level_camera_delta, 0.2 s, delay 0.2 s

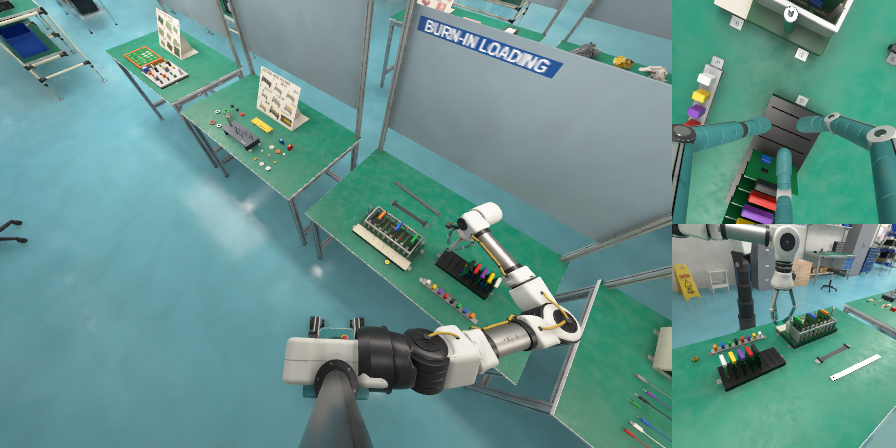R 536 1001 416, 1 100 -1, 73 0 68, 29, tips 0 -21 200, 18 10 199, -18 11 200. Base. Camera 1199, -1 88 47, 100 1 0

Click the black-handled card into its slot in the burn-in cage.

R566499466501590500501t500500500i500500500m500500500 B500500500
